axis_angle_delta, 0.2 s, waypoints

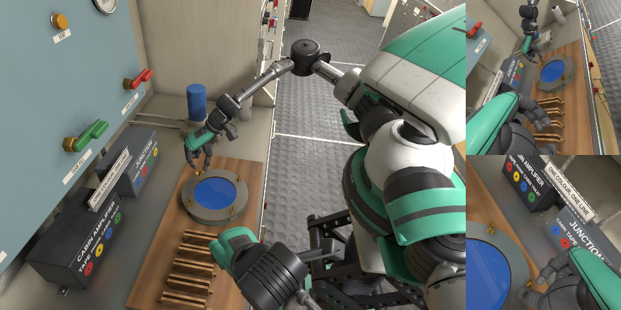R 544 -142 80, -1 -1 -100, 91 41 -1, 5, tips 39 32 123, 20 61 126, 6 43 74, -10 40 66, -21 39 59. L 364 254 220, 0 0 -100, -46 89 0, 25, tips 15 -27 124, 23 -67 126, 6 -68 125, -10 -40 66, -22 -39 59. Base. Camera 366 493 722, 8 -73 -68, -99 -14 4

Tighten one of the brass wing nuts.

right position: 0.6 0.2 0.1; rotation: 0.04 -0.02 1.00 20.5; gripper: 0.5; thumb: 0.0 0.0 0.0; index: 0.0 0.0 0.0; middle: 0.0 0.0 0.0; ring: 0.0 0.0 0.0; little: 0.0 0.0 0.0
left position: 0.0 0.0 0.0; gripper: 2.5; thumb: 0.0 0.0 0.0; index: 0.0 0.0 0.0; middle: 0.0 0.0 0.0; ring: 0.0 -0.1 -0.1; little: 0.0 0.0 0.0
base: 0.0 0.0 0.0
